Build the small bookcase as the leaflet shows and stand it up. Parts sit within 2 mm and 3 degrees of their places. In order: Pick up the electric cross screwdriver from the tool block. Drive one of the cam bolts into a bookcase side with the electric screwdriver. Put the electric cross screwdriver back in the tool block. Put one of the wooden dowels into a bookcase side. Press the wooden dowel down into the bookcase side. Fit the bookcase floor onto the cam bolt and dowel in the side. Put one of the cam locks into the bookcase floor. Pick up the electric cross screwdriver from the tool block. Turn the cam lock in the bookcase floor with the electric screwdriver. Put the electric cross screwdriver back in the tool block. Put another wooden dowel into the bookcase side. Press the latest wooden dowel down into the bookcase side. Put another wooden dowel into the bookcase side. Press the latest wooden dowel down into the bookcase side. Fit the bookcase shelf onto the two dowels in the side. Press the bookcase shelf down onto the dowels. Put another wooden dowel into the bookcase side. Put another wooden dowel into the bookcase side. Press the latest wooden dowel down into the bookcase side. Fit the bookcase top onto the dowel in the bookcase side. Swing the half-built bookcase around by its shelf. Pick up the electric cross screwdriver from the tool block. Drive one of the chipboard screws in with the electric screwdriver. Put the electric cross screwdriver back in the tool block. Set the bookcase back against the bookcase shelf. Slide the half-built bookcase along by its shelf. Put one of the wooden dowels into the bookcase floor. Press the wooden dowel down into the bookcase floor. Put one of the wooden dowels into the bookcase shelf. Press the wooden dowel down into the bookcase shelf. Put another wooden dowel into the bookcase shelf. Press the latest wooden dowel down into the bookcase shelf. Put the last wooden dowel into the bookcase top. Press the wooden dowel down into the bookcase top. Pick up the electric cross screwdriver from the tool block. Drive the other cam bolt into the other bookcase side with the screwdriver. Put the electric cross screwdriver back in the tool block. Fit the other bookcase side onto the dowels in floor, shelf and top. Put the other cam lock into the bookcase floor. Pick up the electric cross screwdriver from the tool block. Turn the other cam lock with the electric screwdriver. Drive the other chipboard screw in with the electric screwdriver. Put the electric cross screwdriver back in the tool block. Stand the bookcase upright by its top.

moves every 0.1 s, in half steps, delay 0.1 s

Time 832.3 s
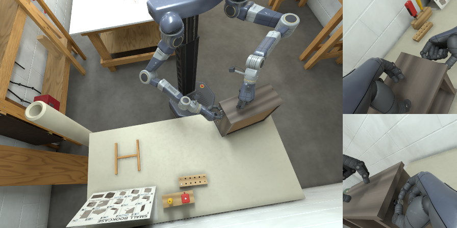C566 R563751361591527531532500405003t517534606i519558608m507545563r490543556l478541551e449734422 L584732367500600500520500598044t515483624i524424625m507423625r490460566l478461560e644678451

Rt500505498
hold
hold
R503500504
hold
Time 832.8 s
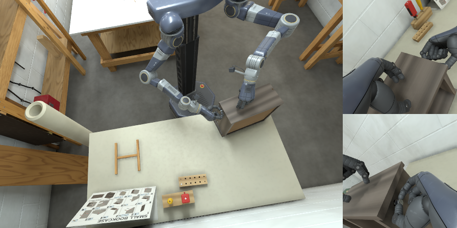C566 R563751361591527531532500405003t517534606i519558608m507545563r490543556l478541551e449734422 L584732367500600500520500598044t515483624i524424625m507423625r490460566l478461560e644678451

R503500504
R503498504
R502498502
hold
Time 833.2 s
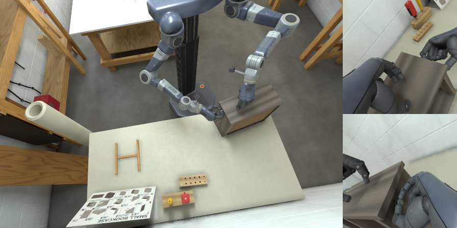C566 R563751362591527531532500405003t517534606i519558608m507545563r490543556l478541551e449734421 L584732367500600500520500598044t515483624i524424625m507423625r490460566l478461560e644678451

hold
hold
R501498504
R501498506
hold
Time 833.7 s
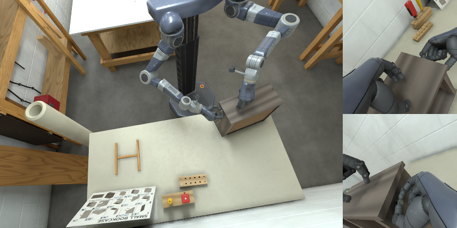C566 R564751362591527531532500405003t517534606i519558608m507545563r490543556l478541551e449734421 L584732367500600500520500598044t515483624i524424625m507423625r490460566l478461560e644678451

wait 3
R503498504
hold
R503498504
R503500504
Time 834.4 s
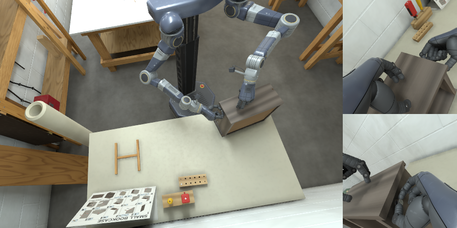C566 R564751362591527531532500405003t517534606i519558608m507545563r490543556l478541551e449734421 L584732367500600500520500598044t515483624i524424625m507423625r490460566l478461560e644678451

R504500503
hold
R503498504
hold
